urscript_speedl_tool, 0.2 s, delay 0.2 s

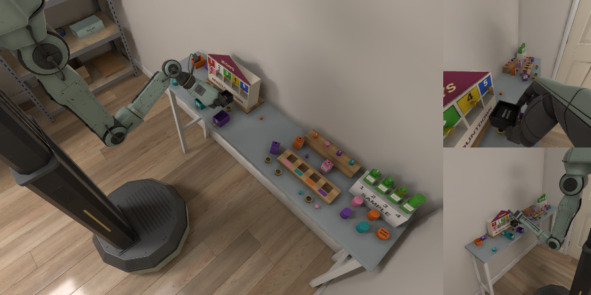R -25 900 856, 43 83 36, 65 -1 -76, 27, tips 20 24 148, 20 87 150, 8 53 77, -14 51 68. Base. Camera 1008, -2 83 55, 100 2 0

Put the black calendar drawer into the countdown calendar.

speedl(in_tool([0.024, -0.204, 0.019, 0.00, 0.00, 0.00]), a=5)
rq_move(228)
set_thumb([0.000, 0.000, 0.000])
set_index([0.000, 0.000, 0.000])
set_middle([0.000, 0.000, 0.000])
set_ring([0.000, 0.000, 0.000])
set_base([0.000, 0.000, 0.00])
